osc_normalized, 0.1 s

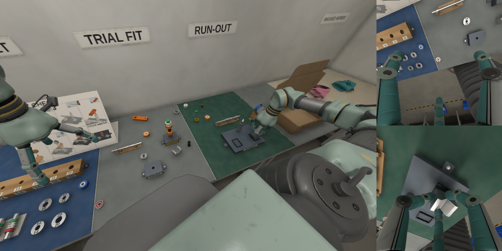R 263 -625 60, 7 11 -99, -98 21 -5, 25, tips 0 -18 144, 19 10 145, -19 10 145. L 455 151 292, 0 0 -100, 0 -100 0, 142, tips 0 82 147, 71 -41 147, -71 -41 147. Base. Camera 91 -47 614, 57 -38 -73, -55 -83 0

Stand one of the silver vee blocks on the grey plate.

[0.004, 0.003, -0.017, 0.000, 0.000, 0.000, 0.87, 0.000, 0.000, 0.000, 0.000, 0.000, 0.000, 0.000, 0.000, 0.000, 0.000, 0.000, 0.000, 0.000, 0.000, 0.000, -1.00, 0.000, 0.000, 0.000, 0.000, 0.000, 0.000, 0.000, 0.000, 0.000, 0.000, 0.000, 0.000]
